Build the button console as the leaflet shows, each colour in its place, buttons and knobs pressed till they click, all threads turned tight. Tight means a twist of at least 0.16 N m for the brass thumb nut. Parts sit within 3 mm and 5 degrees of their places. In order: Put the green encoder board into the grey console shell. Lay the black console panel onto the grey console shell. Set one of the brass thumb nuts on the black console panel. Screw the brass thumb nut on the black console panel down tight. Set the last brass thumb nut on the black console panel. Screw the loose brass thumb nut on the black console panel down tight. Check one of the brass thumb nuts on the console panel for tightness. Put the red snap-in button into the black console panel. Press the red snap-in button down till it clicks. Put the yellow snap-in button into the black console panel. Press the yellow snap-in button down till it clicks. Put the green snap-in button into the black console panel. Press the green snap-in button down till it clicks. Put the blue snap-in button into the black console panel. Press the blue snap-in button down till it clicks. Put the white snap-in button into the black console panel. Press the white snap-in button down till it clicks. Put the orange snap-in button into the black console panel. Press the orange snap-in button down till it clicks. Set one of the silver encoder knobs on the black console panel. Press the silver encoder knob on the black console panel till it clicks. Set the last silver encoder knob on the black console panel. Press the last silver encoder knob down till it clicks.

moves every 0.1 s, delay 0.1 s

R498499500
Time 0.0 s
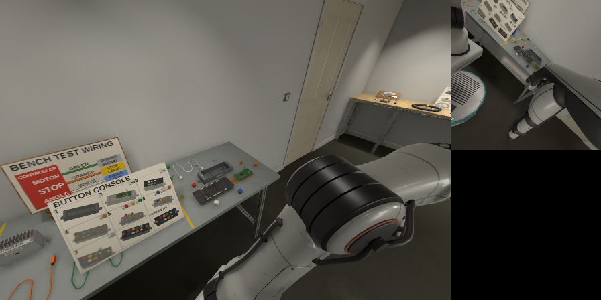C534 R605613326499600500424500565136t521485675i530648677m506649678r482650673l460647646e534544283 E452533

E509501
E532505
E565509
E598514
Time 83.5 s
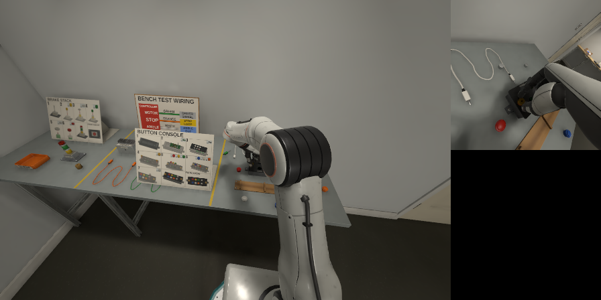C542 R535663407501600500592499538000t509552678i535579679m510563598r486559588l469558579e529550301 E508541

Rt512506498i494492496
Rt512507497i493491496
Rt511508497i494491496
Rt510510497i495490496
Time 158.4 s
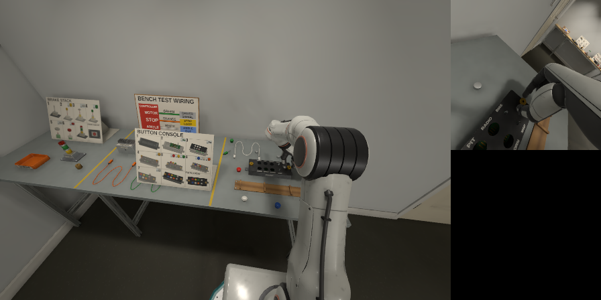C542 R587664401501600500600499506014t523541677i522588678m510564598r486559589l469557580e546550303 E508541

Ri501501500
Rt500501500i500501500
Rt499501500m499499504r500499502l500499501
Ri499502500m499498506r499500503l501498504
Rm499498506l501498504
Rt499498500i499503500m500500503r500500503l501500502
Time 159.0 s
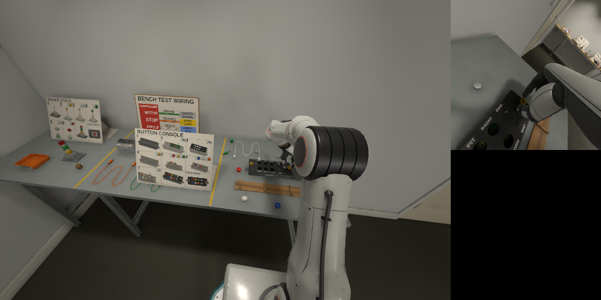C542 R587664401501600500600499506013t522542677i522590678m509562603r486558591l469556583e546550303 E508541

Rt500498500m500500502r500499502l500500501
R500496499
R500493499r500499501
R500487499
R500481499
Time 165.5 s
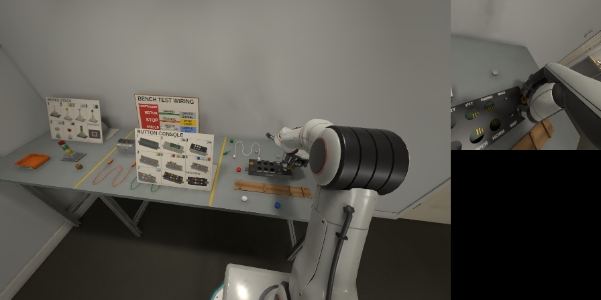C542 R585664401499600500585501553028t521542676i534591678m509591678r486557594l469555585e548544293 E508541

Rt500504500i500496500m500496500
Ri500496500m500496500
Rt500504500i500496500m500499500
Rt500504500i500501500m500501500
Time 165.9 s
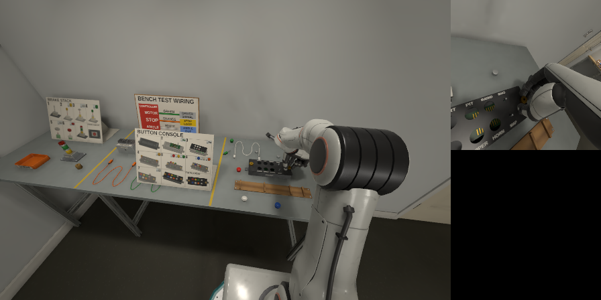C542 R585664401499600500585501553020t522546676i534587678m509587678r486557594l469555585e547544292 E508541

Rt500504500
Rt500504500
Rt500505500
Rt500505500
Rt500505500
Rt501510497i499495499m500495498r500500499l501500499
Rt502523491i498488496m500488495r500500496l501501496
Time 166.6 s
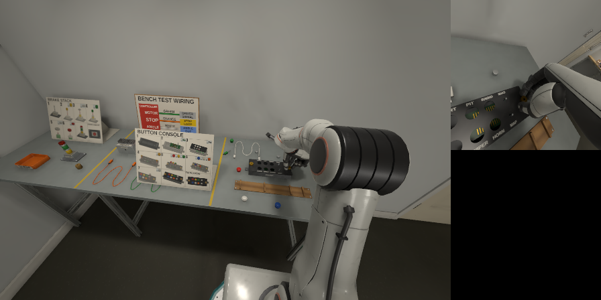C542 R585664401499600500585501553016t522551677i534588678m509589678r486557594l469555585e548544292 E508541

Rt504535484i497482494m499483492
Rt504535485m499483493r500500496l501501496
R501500499501503499500r500500496l501501496
R502500499501510499500r500500496
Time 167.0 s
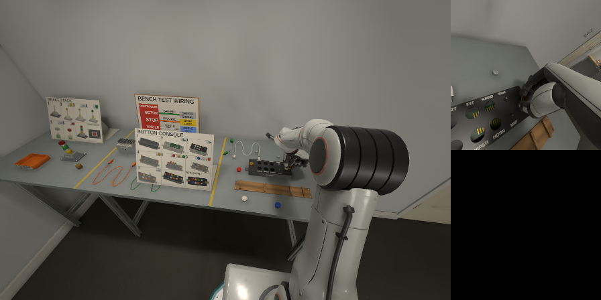C542 R585664401499600500585501552011t522553676i534586677m508586677r486557589l470557580e548544292 E508541

R502500499500516499500r500501496l500501497
R501501500500519499500r500501496l500501497
R501501500500519499500
R502501499500518500500r499501496l500501497
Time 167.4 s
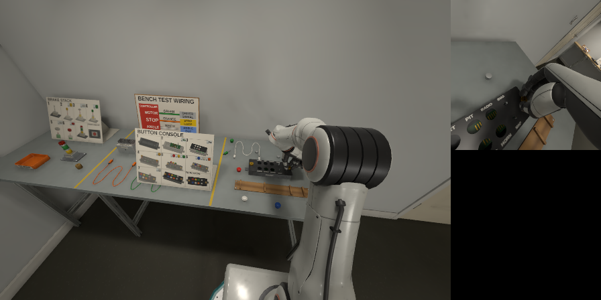C542 R585664401500600501595500531011t518554676i534585677m508586677r486558584l470558576e546546296 E508541

R502501499500519500500
R502500499499519500500t510534485m499484492r499502497l500501498
R502500498499517500500
R502500498500512500500t514534485r500502499
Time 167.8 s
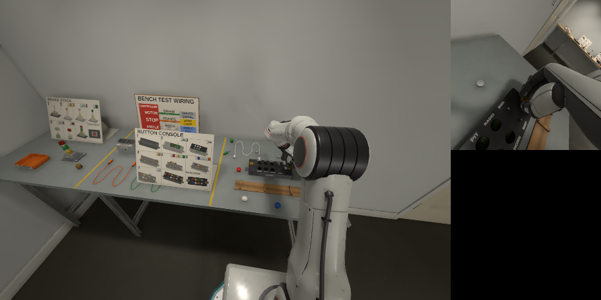C542 R585665401500600501600500504010t514554675i534583677m508586677r486559580l469559573e545550302 E508541

R502500497500508500500
R501499499500500500500
Rt516534485m500482492r500501499
R501499498
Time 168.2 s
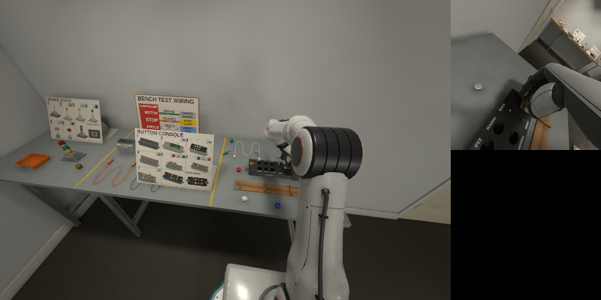C542 R585665402500600501600500499010t515554675i534583677m508587677r486560580l469559573e545552305 E508541

hold
hold
Rt515531487i497487495m500483492
R501498498t504514495i498494498m500492497
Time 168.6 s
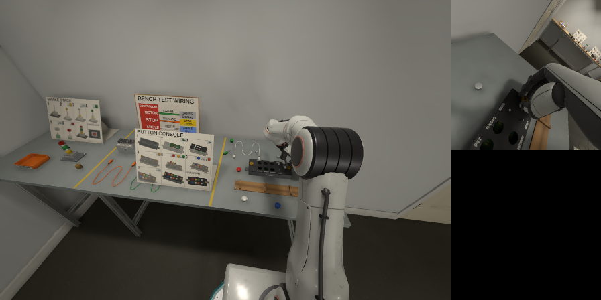C542 R585665402500600501600500500010t520554676i534583677m508587678r486561579l469559572e545552304 E508541

Rt495500500i500501500m500499500
R501497498t494499500i500501500m500501500
R501497498t496499500i500502500m500502500
Rt498499499i500502500m500502500
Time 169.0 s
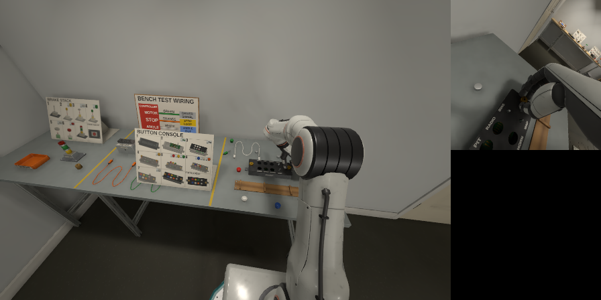C542 R585664401500600501600500499015t517551676i535585677m508589678r486561579l469559572e545551304 E508541

Rt499498499i500503500m500504500
R500498499t502489500i499508500m500506500r500498506l501497504
Rt504489501i499509501m501504500r500498505l501496505
Rt504493501i499505501m501500500r500497510l501498507
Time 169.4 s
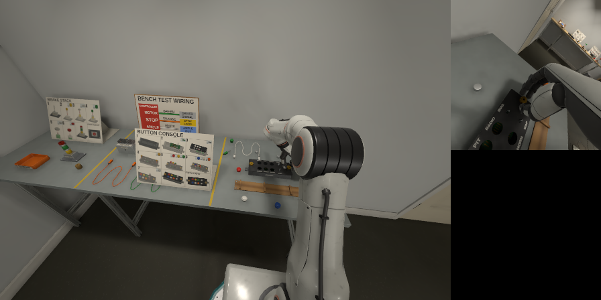C542 R585664401500600501600500499027t517544676i534592677m508594678r486559583l469557575e545551304 E508541

R500498499t503498500i500499500l500499505
R500493499r500499506
R499488499500499500500t501500500r500500503l500500502
R489485500500493500500r500500503l501500502
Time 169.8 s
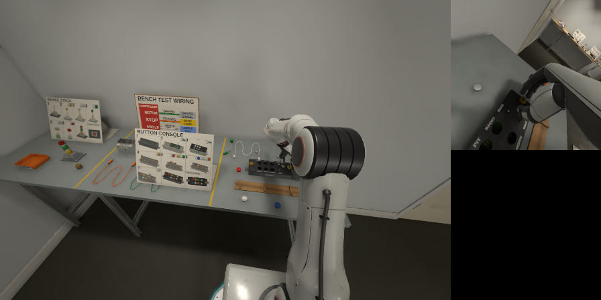C542 R585662401500600501600500499032t521540676i534593678m509593678r486557591l469555581e545551304 E508541

R478487502500488500500l501500503
R471491502500484500500
R469495503500482500500
R467496503500481500500
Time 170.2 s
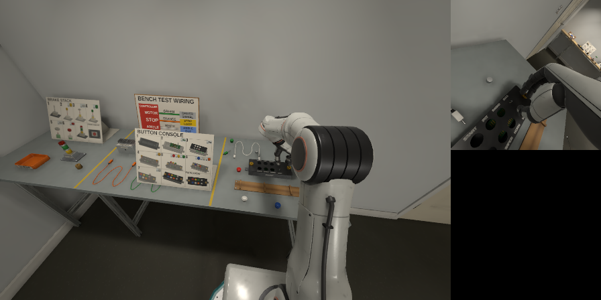C542 R575657402500600500598500519032t521540676i534593678m509593678r486557594l470555584e542547299 E508541

R466498503500481500500
R466499503500481501500
R468499503500482501500
R468499504500482501500
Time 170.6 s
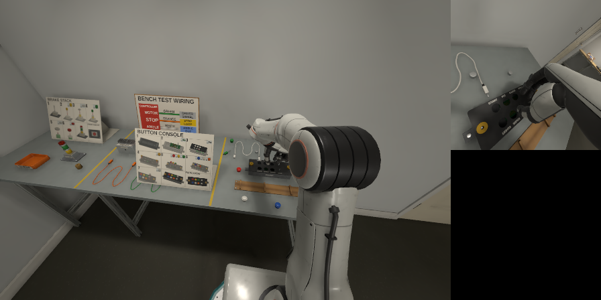C542 R560657404501600500589500546031t521540676i534593678m509593678r486557594l470555584e539544293 E508541

R467500503500481501500
R467499503501481501500
R468500503501481501500
R470500503500483501500
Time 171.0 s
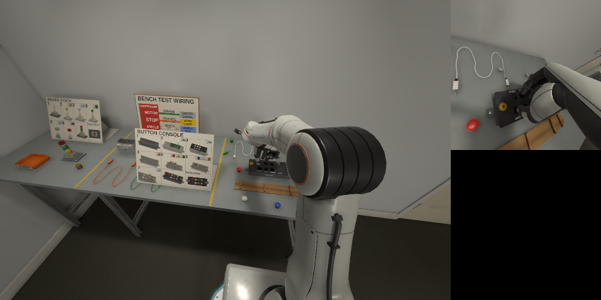C542 R545657406500600500572500569031t521540676i534593678m509593678r486557594l470555584e537542290 E508541

R473500502500485501500
R479500502501488501500
R486500501501491501500
R493500500
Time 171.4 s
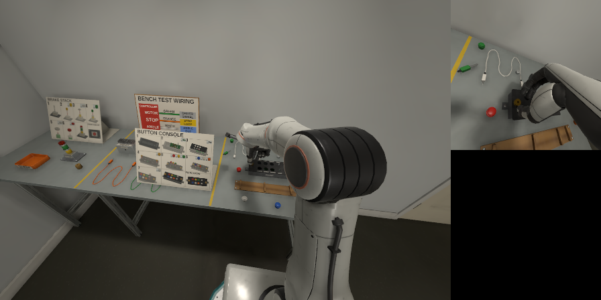C542 R534658407501600500555500583031t521540676i534593678m509593678r486557594l470555584e535542288 E508541

R499499499500499501500
hold
hold
hold
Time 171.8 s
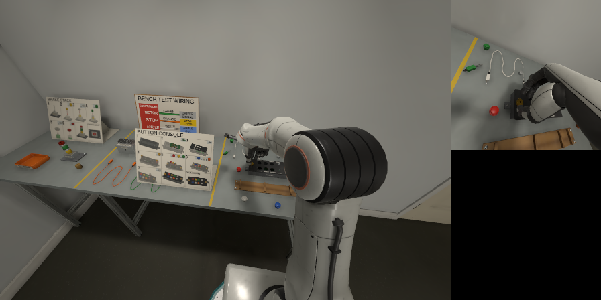C542 R533658407500600500553500585031t521540676i534593678m509593678r486557594l470555584e535542288 E508541

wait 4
R502508498
R502517497500499499500
R502517498
R501510499
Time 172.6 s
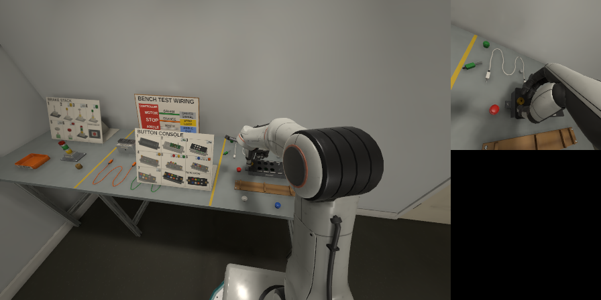C542 R534662407500600500553500585031t521540676i534593678m509593678r486557594l470555584e535542289 E508541

R501504499
hold
hold
Rt500504500i500496500m500495500
hold
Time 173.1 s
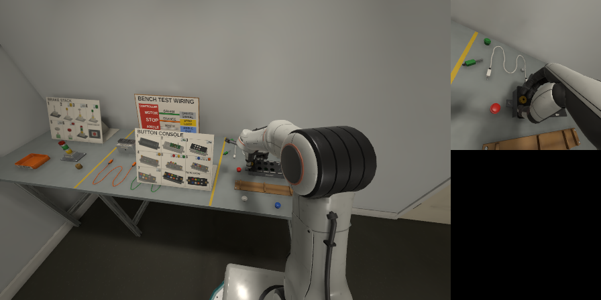C542 R534664407500600500553500585031t521540676i534593678m509593678r486557594l470555584e535543291 E508541

Rt500505500i500496500m500495500
Rt500505500i500496500m500495500
Rt500505500i500496500m500495500
Rt500506500i500501500m500495500
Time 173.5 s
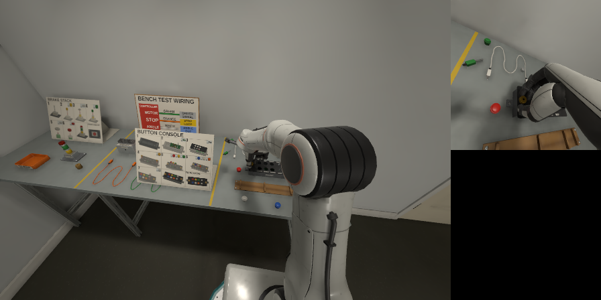C542 R534664407500600500553500585023t521543677i534588678m509587678r486557594l470555584e535543291 E508541

Rt500506500i500501500m500500499
Rt500506499m500501499
Rt500507499
Rt500507499
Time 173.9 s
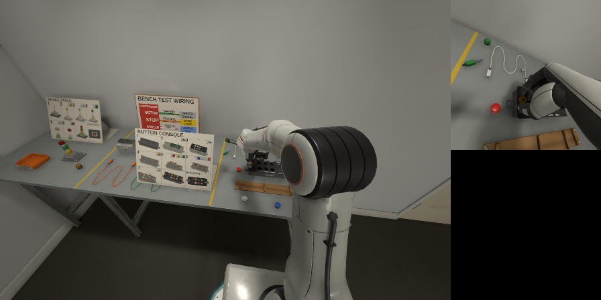C542 R534664407500600500553500585018t521548677i534589678m509586678r486557594l470555584e535543291 E508541

Rt501506498i499497499m500497499
Rt502519493i498490497m499491496r500501497l500500498
Rt504532487i497484495m499485493r500500496l501500496
Rt504536485i497483494m499484492r500500496l501501496
R501501500501504500500m499485493r500500496l501501496
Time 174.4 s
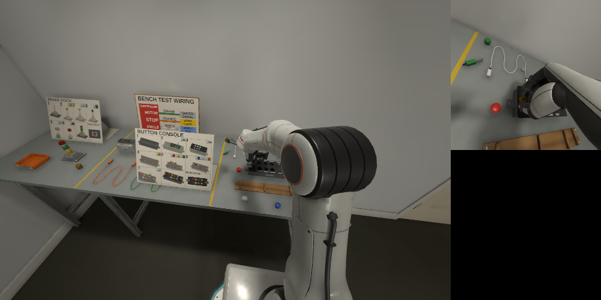C542 R534664407500600500553500585012t521552676i533586678m509583677r486557590l470556581e535543291 E508541

R500501500501512500500r500500496l501501496
R500502500500517500500r500501496
R500502500500519500500t507534486r499501496l500501497
R500501500500519500500t509534486r499501496l500501497
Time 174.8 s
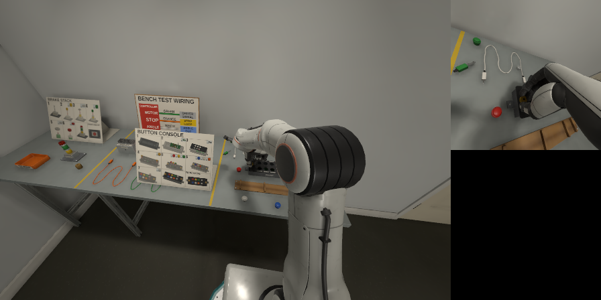C542 R533665407500600500567500574011t517553676i533586677m508583677r486558585l470557577e533544293 E508541

R500501500500518500500
R500501501500518500500i497483494r500501497l500501497
R501501500500518500500
R501501500500518499500t511533486r500502498l500501498
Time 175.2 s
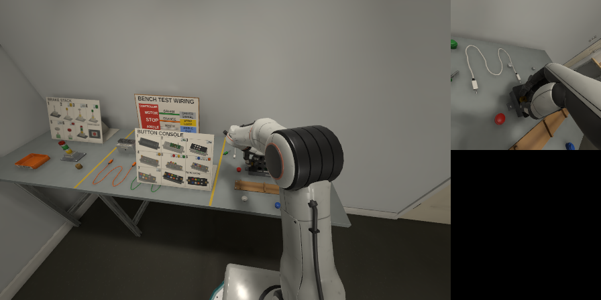C542 R533665407499600501585500553009t516553675i534585677m508583676r486558581l469558573e530547297 E508541

R501501500499519500500
R501501500499518500500
R501501499500518500500t515533486i496486495r499502499
R501501499500516500500
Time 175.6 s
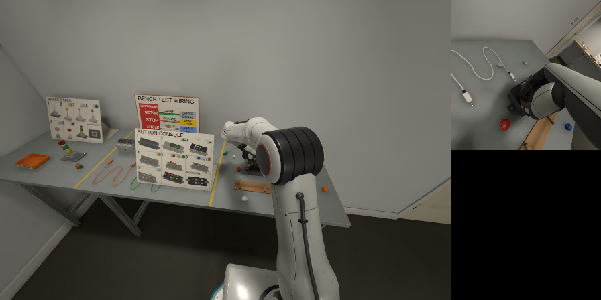C542 R533665407500600501596500529008t513554675i534583677m508584677r486560580l469559572e527552303 E508541

R501501499499512500500t518533486m500484493
R501501500499508501500t518533486i497484494m500488494
R501501500500507501500
R501501500500507500500t520533486
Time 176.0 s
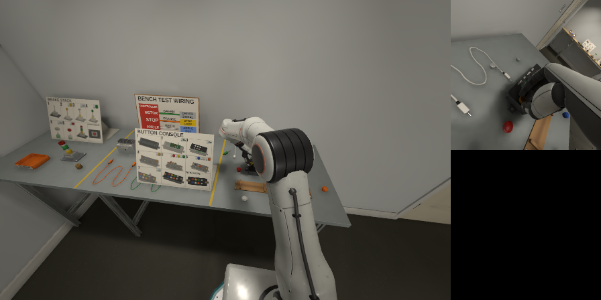C542 R533665407500600501599500513007t513554675i534584677m508580676r485561580l469559572e526555307 E508541

R500501500499506500500
R501501500499509501500
R501501501500514501500t521532486i495483493m500489495
R501501501500515501500
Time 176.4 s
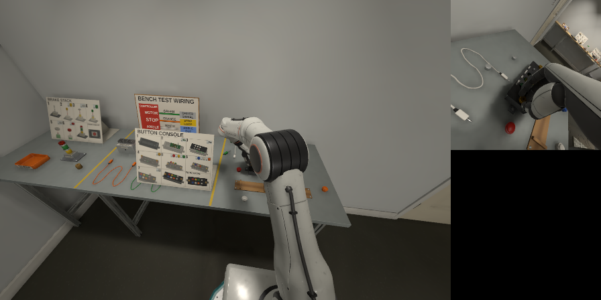C542 R533665407500600501600500501006t513555674i535584677m508580675r485561580l469559572e525557309 E508541

R501501501499512501500t523533486
R501501500499508501500
R501499499500499500500t525533486i496483494m499488495
hold
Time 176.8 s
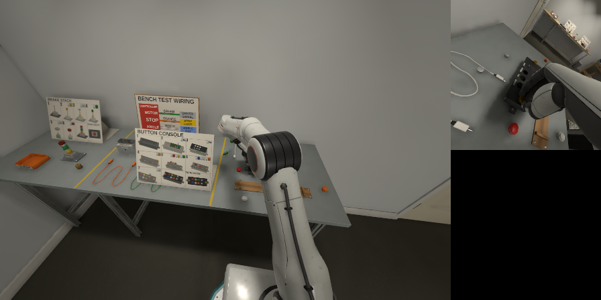C542 R533665407500600500599500487005t514555674i534586677m509577674r485561580l469559572e525561313 E508541

Ri496479492m500497499
Rt522532485i496477491m500502501
hold
Rt517527489i496482493
Rt507510497i498493498m500499500
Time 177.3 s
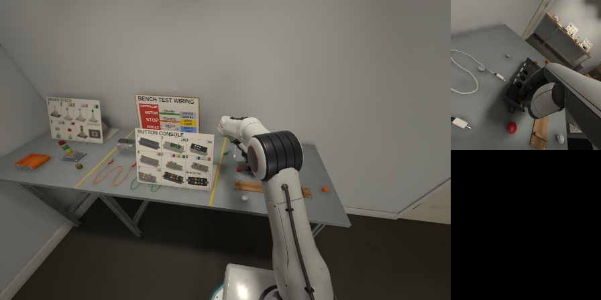C542 R533665406501600500600499490003t516556675i535587678m508574673r485561580l469559572e525560312 E508541

R502499503t500499500i499500500m500499499
R502498502t501499500i500501500m500500499
Rt501499500i500502500m500501500
R501497502t502499500i500503500m500503500
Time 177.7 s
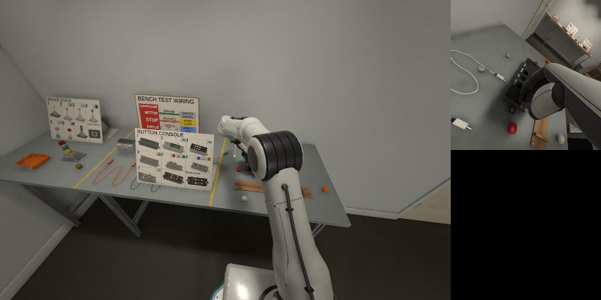C542 R533665406501600500600499490006t514553675i534588677m508573672r485561580l469559572e525560312 E508541

Rt503494500i500506500m501508501r500499501l500499501
Rt506487501i500509500m501517504r500497504l501498505
Rt507487501i500506500m501521505r501495506l501496506
Rt504493501i500501500m501521506r500498508l501498507
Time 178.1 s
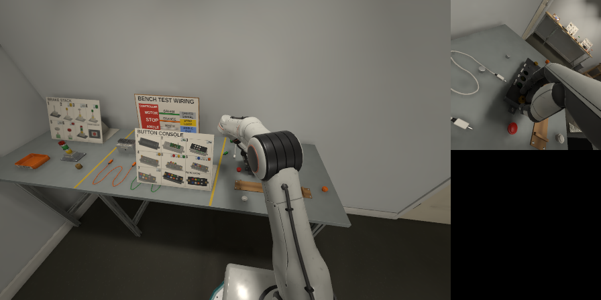C542 R533664407501600500600499490025t518544675i534596677m509585674r486559582l469557575e525560312 E508541

Ri500497501m500506503
R501498498i500496501m500498501r500499504l501500503
Rr500500503l501500502
Rm500497500r500500503l501500502
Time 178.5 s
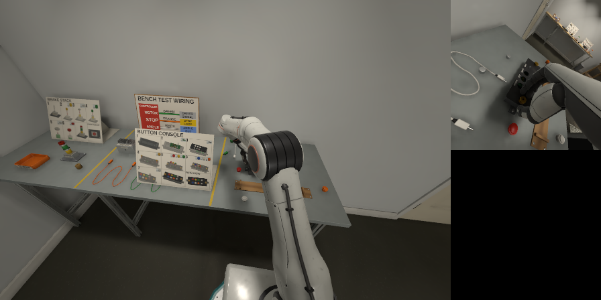C542 R533664407500600500600500490034t521540676i534594678m509595678r486557590l469555581e525560312 E508541

R501498498r500500503l500500503
Rm500499500r500500503
hold
Rl501500501
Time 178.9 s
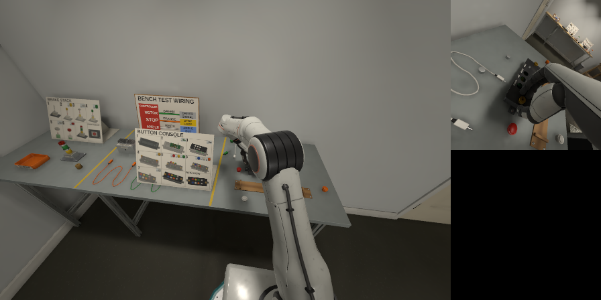C542 R533664407500600500600500490032t521540676i534593678m509593678r486557594l469555584e525560312 E508541

hold
R500499499500498500500
R500499499500493500500
R501499499500489500500
R501499499500485500500
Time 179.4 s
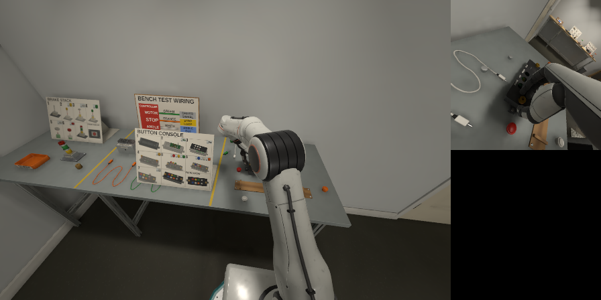C542 R533664407501600500600499497032t521540676i534593678m509593678r486557594l470555585e525559311 E508541

R501499499501482500500
R501499498501482500500
R501499499500482500500
R501500499500482500500
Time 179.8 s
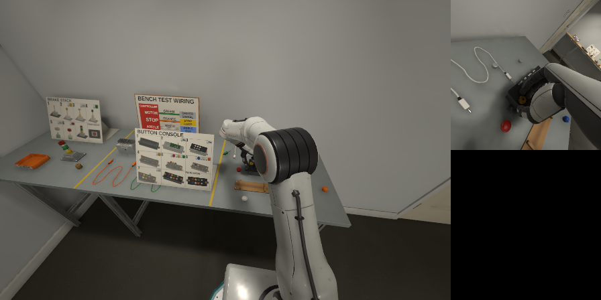C542 R533664407500600500597500524032t521540676i534593678m509593678r486557594l470555585e526553305 E508541

R501500499501482500500
R501499499501482500500
R501499499500482500500
R501499499500482500500
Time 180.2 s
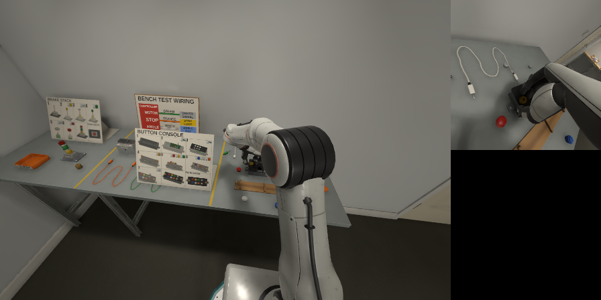C542 R533664407501600500586499550032t521540676i534593678m509593678r486557594l470555585e529549299 E508541

R501500498501482500500
R501500498501482501500
R501500498500483501500
R501500499500484500500
